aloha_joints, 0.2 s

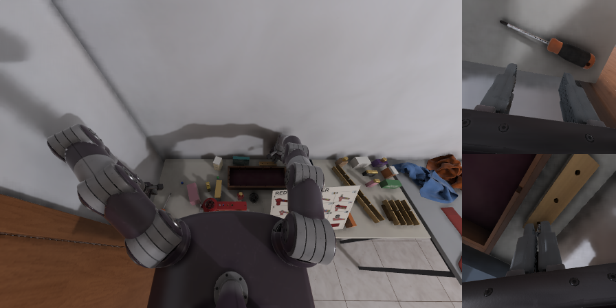R joints 12 91 15 30 0 44 33, 570 -298 813, 1 0 -100, 71 70 0, 8. L joints 46 58 11 114 -2 -3 45, 279 417 897, 0 0 -100, -100 0 0, 56. Torso joints 860. Base. Head 0 56. Camera 15 1 1723, 56 0 -83, 0 -100 0
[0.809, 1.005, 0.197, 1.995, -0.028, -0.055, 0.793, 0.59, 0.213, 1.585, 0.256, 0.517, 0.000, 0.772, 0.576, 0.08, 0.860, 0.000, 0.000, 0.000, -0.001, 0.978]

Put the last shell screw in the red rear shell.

[0.810, 0.996, 0.228, 1.973, -0.025, -0.055, 0.790, 0.59, 0.212, 1.393, 0.331, 0.664, 0.001, 0.744, 0.577, 0.00, 0.862, 0.000, 0.000, 0.000, -0.002, 0.978]
